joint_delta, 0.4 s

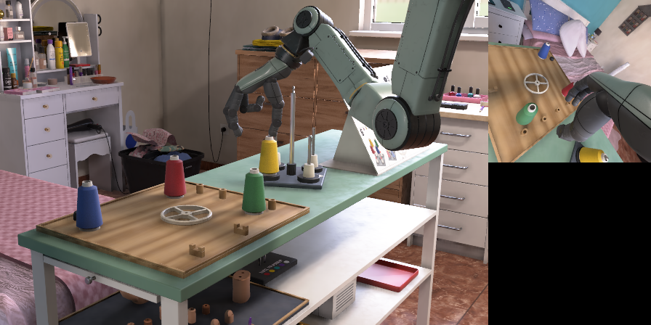R joints 25 8 118 29 -99 -43, 536 -97 184, 1 -2 -100, 88 48 0, 59, tips 20 17 149, 31 95 150, 8 95 150, -13 48 80. Torso joints 752. Base. Camera -245 1083 464, 55 -80 -25, -82 -57 1

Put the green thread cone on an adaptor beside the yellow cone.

R479475491553470403499t500500500i500500500r500500500 B500500500
